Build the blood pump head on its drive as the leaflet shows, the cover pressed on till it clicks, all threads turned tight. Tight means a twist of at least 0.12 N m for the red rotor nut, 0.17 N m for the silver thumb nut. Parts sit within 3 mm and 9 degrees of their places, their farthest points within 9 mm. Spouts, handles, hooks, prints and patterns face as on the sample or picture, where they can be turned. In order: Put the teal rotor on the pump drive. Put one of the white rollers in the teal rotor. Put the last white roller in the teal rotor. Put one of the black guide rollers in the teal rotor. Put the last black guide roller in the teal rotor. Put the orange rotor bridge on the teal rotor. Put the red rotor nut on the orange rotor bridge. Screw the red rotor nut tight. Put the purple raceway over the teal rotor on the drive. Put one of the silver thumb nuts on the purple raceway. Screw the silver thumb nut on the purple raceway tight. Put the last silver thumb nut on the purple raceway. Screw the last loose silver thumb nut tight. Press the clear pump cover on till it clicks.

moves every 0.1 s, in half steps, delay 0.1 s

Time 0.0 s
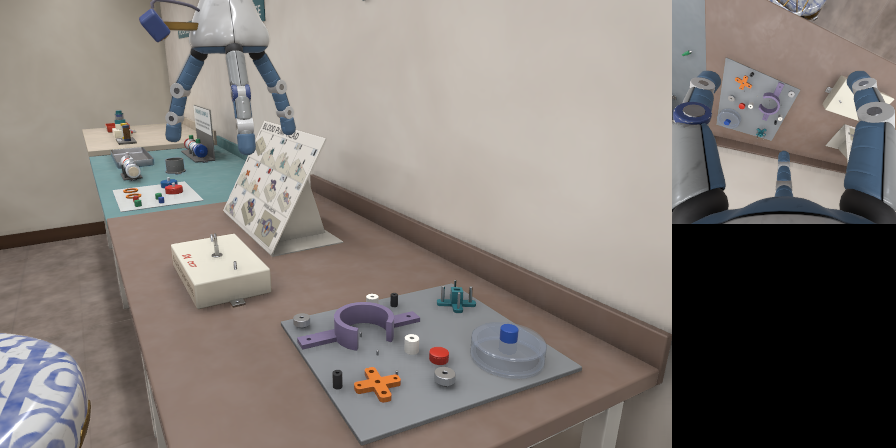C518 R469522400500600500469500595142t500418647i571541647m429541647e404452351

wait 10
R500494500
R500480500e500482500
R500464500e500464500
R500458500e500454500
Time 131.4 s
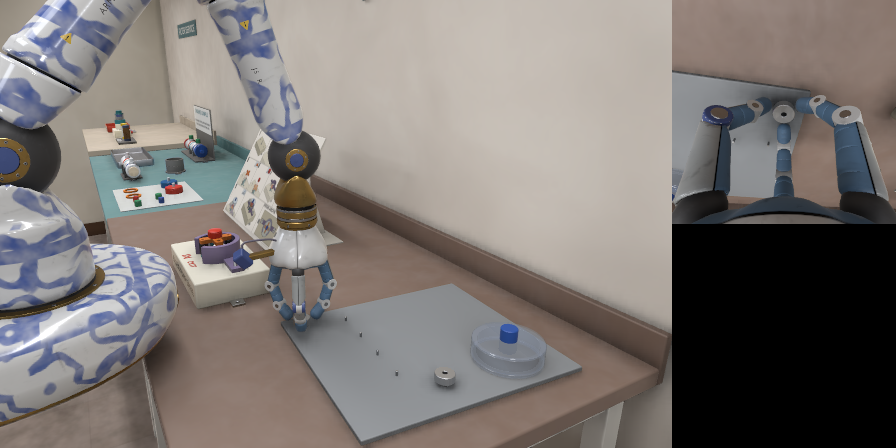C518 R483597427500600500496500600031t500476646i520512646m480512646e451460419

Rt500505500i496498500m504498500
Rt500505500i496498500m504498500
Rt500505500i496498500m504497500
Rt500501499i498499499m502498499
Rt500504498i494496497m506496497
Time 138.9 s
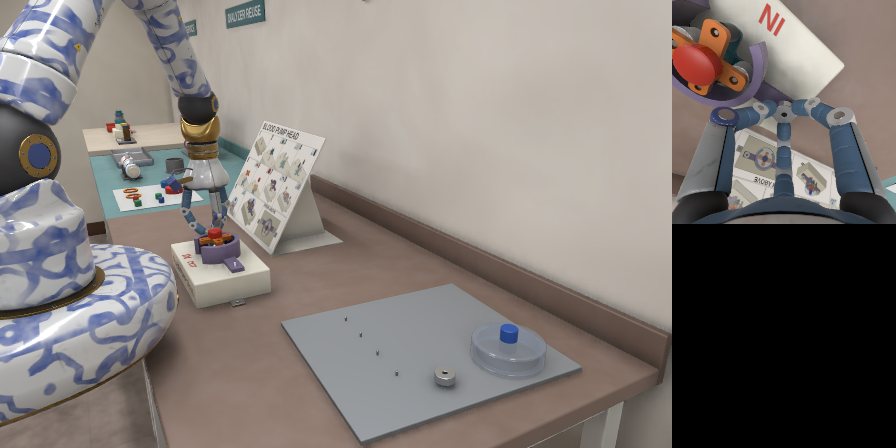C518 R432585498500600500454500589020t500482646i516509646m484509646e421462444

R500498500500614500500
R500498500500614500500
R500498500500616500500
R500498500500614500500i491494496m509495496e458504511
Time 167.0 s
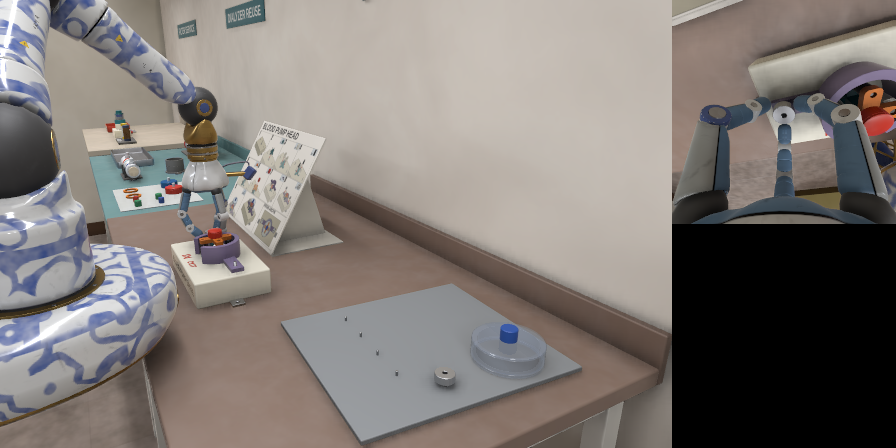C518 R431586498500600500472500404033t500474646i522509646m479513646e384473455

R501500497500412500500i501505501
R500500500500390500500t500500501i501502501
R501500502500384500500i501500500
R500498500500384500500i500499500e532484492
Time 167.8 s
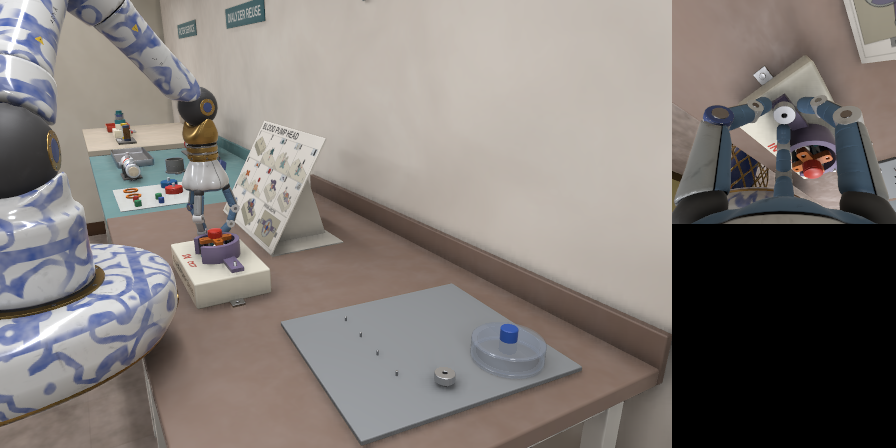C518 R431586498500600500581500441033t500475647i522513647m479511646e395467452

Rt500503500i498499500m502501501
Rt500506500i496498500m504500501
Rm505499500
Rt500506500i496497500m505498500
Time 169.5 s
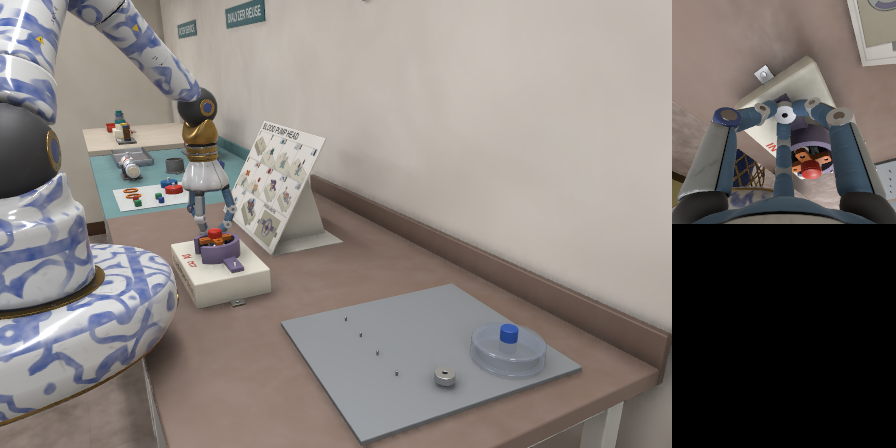C518 R431586498500600500581500441018t500483646i516509646m486508646e395467452

R503498501500538500500
R503498501500540500500
R503498501500540500500
R504498503500540500500i469488481m522482482
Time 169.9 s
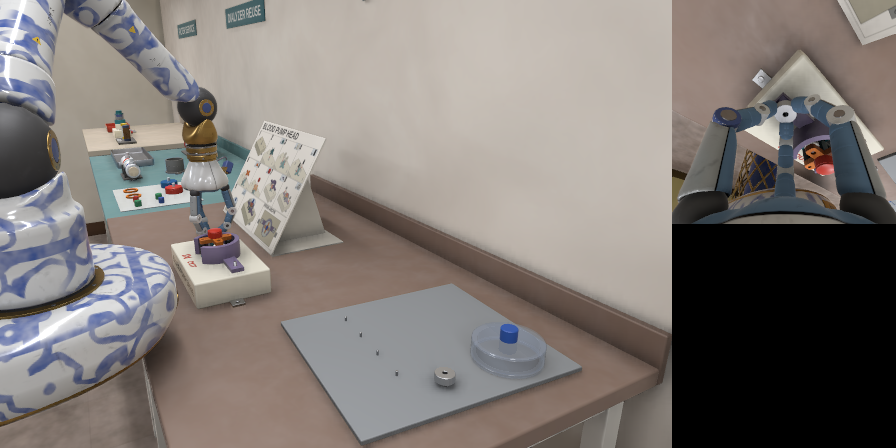C518 R431586498500600500564500423018t500483646i519506646m489511645e393468452

R505498502500540500500
R505498502500540500500i467491480m519479483
R504498500500540500500i466492480m519477483
R504498498499542498500
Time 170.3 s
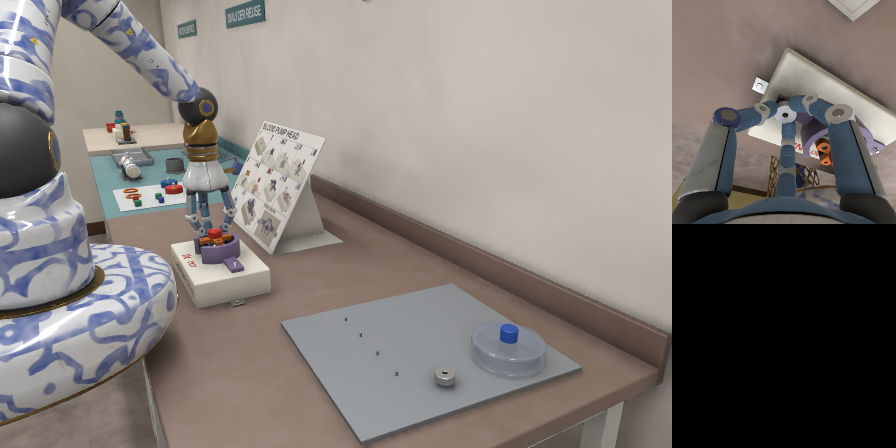C518 R431586498499600500540500408018t500483646i519503645m490513645e391469453

R502498499499542498500t501523487i467496481m519474482
R502498499500538500500t501523487i466498482m518473482
R504498498500524500500t501523487i466500481m516471481
Rt501522487i465502481m515469481
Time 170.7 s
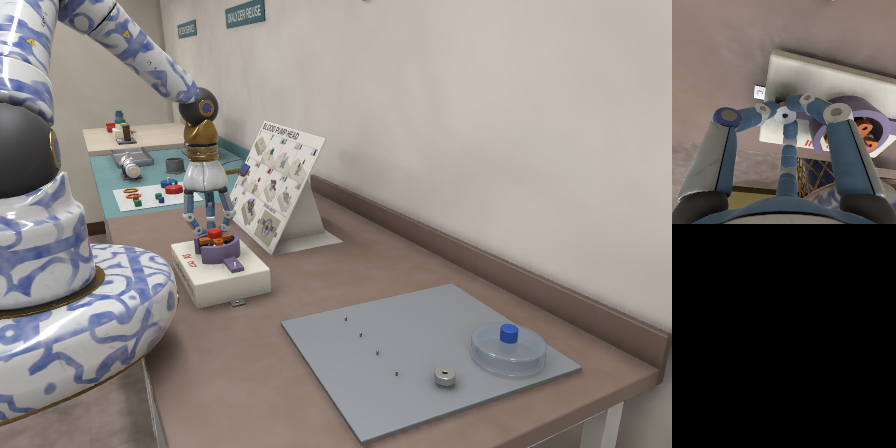C518 R431586498499600500515500401018t500484646i518500645m492515645e388470454

hold
Rt501523487i465504482m515467480
Rt501517491i472502487m513474485
R501498497502492499500t500506498i491499497m506493497
R501496497502480499500t500499500i501500500m499500500
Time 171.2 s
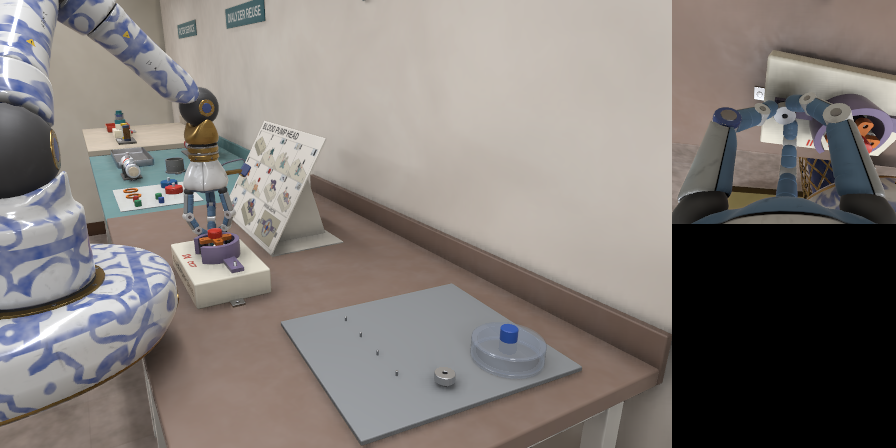C518 R431586498499600500515500401018t500484646i518500645m491515645e388471454

R501496497500470500500t500499500i501501500m499500500
R502496499499468498500t500499499i501502499m498501499
R502494499500478500500t500499499i501502499m498501499
R502490499t500495499i504504500m494502500
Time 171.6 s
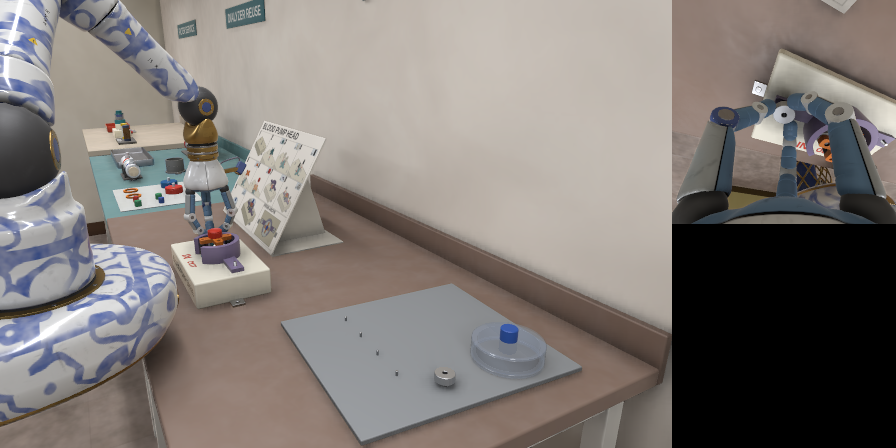C518 R431585498500600500535500406023t500480647i520501645m489516645e390469453

R500488500t500494500i503507501m491500501
R500488500i501508501m491498501
R499492498i499507501m494497501
Rm497497501
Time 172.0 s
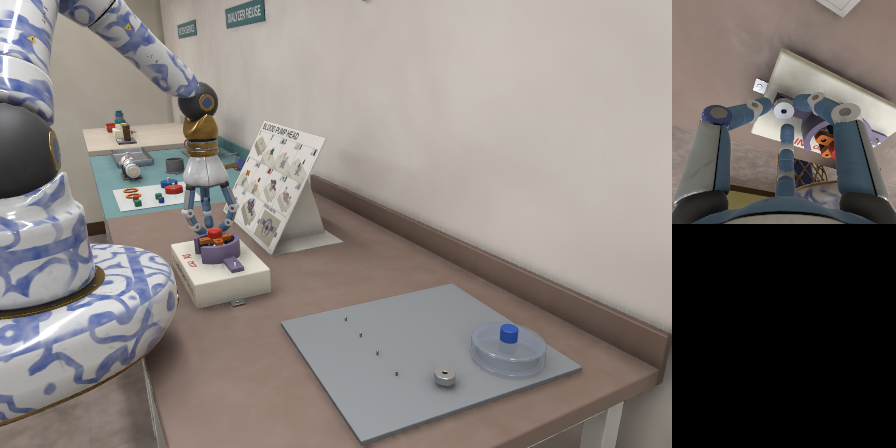C518 R432583498500600500536501407033t500475646i523509646m480515646e390468452

R500498500i500503501
Rm499499500
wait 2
R500476500
R503454496500498500500t500499500i501501500m499500500
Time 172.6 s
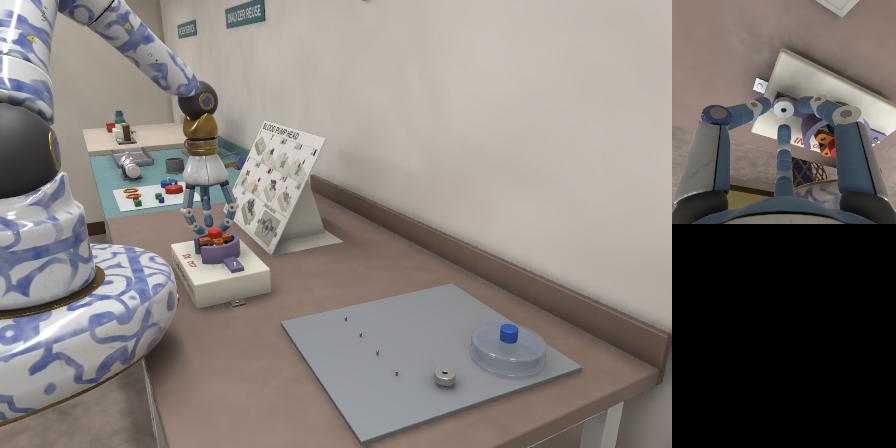C518 R431583498500600500536500407035t500474647i522512647m478513646e390467452

R520442478500490500500e501470468
R540448456500480500500e516464462
R559470437499470498500
R569496425497466499500
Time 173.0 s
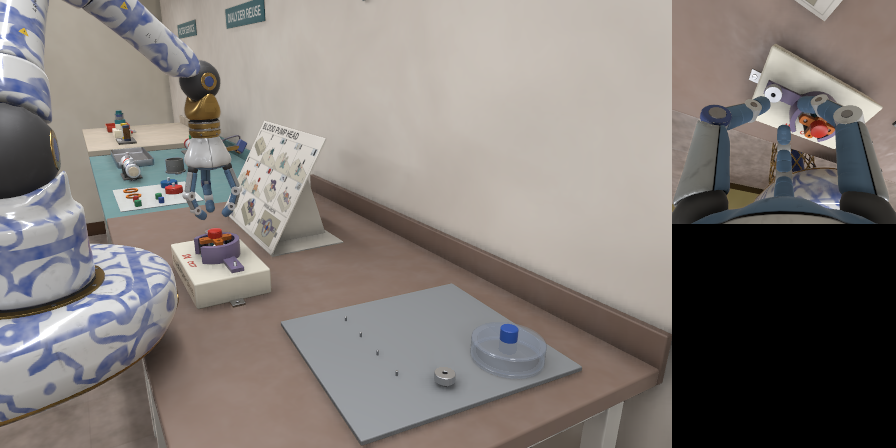C518 R435573493500600501543501410036t500473647i523513647m477513647e391461445

R575508420498464501500
R576512421498464501500
R573512421499464498500
R573512421499462498500
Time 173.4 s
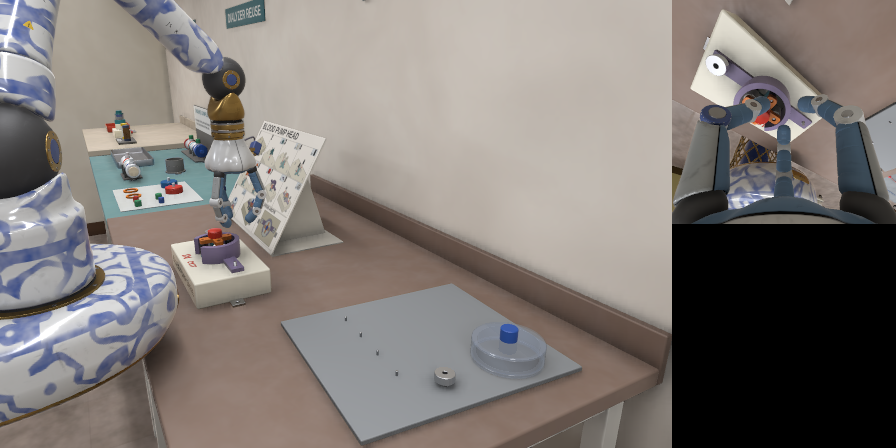C518 R451573477499600500564501423037t500473647i523513647m477513647e403456440

R575510420500462500500
R576510421500464500500
R574512422499464498500
R573512421499462498500
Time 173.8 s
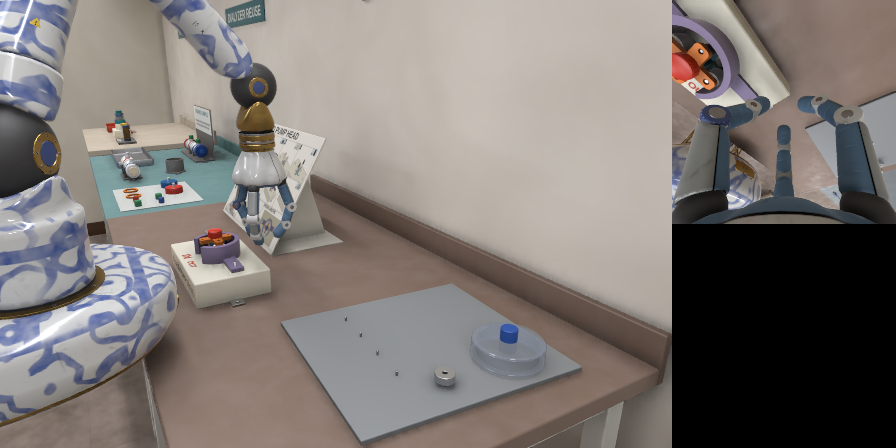C518 R466575460499600501582501443037t500473647i523513647m477513647e416454436

R575512420498462501500
R575510420498464501500e559510487
R573512421499464498500
R573512421499464498500
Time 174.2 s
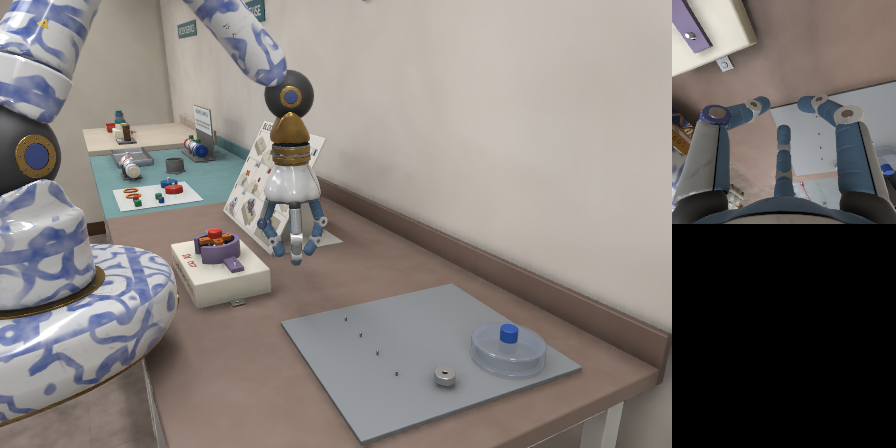C518 R482578444499600500595501467037t500473647i523513647m477513647e429455432

R574510422500464500500
R576510421500462500500
R573512421499462498500
R575512420499462498500
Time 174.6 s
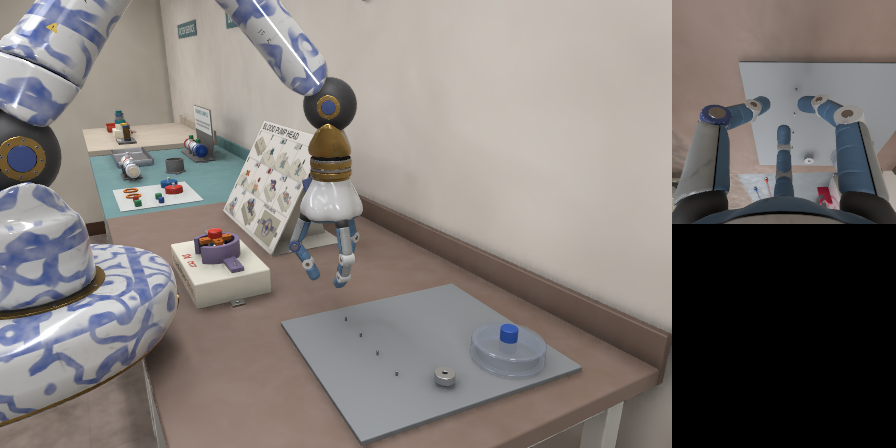C518 R498580427499600500600501494037t500473647i523513647m477513647e442458426

R574510422499464498500
R574510422500464500500
R574512418500462500500
R575512420501464497500e557534459
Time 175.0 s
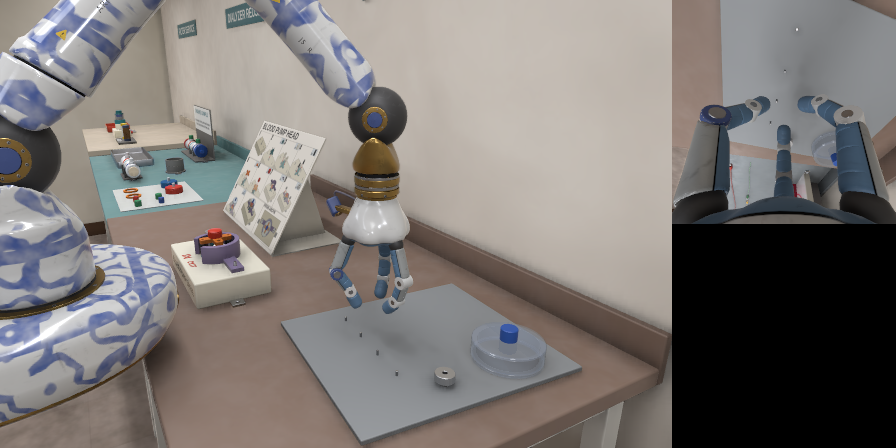C518 R513583410499600500598501521037t500473647i523513647m477513647e456464418

R571512424501464497500
R565514430499466498500
R549520447499474498500
R529524469499484498500
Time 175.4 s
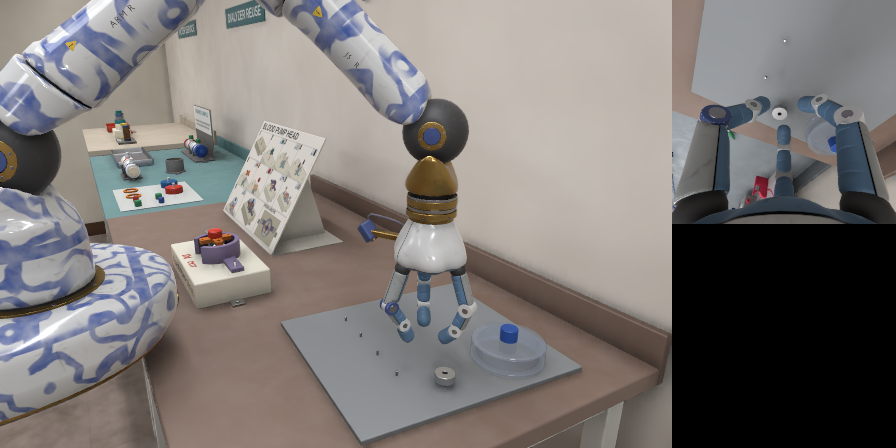C518 R528586394499600500589501545037t500473647i523513647m477513647e467471408

R512516489
hold
hold
R498498501500500500500
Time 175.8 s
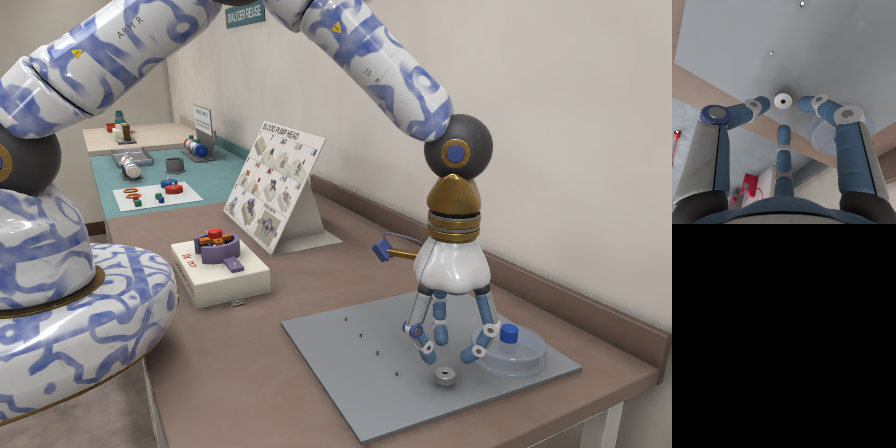C518 R532589390500600500586500552037t500473647i523513647m477513647e471475405

hold
R500500500500496500500
R501504497500484500500
R501506497500470500500
R501506497500462500500
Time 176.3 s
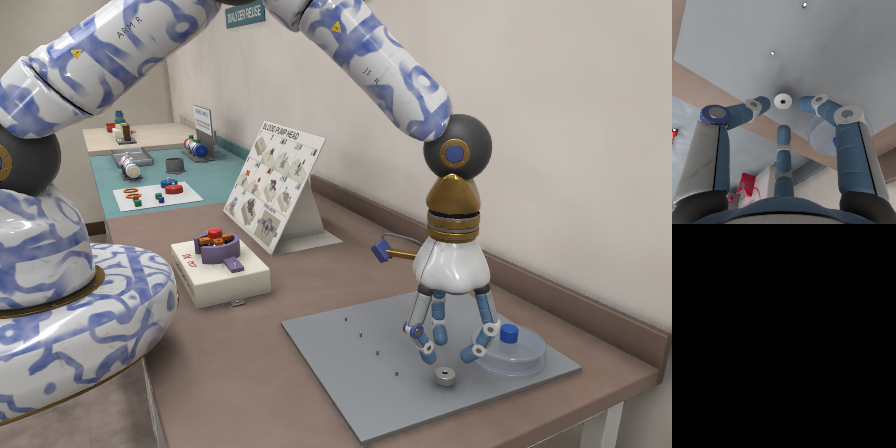C518 R532589390500600500583500556037t500473647i523513647m477513647e471475405

R500506500500460500500
R500508500500460500500
R500510500500462500500
R500518500502476499500
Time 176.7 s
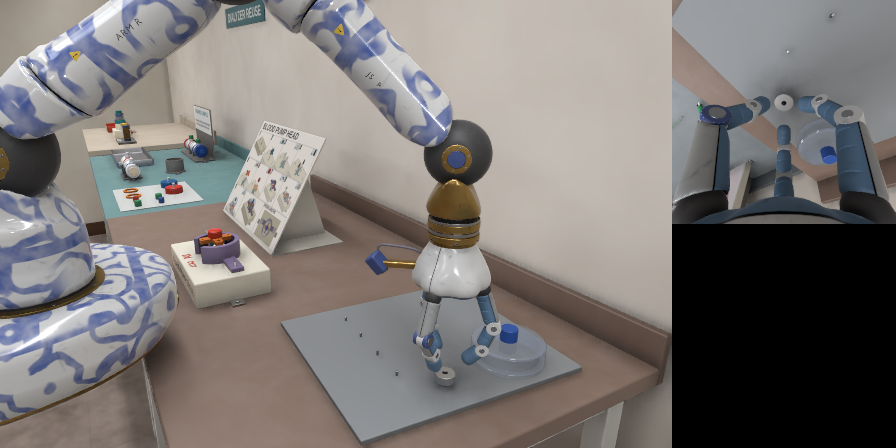C518 R532591389500600499564500577037t500473647i523513647m477513647e472475402

R499524498
R500528500
R500524500
R500514500
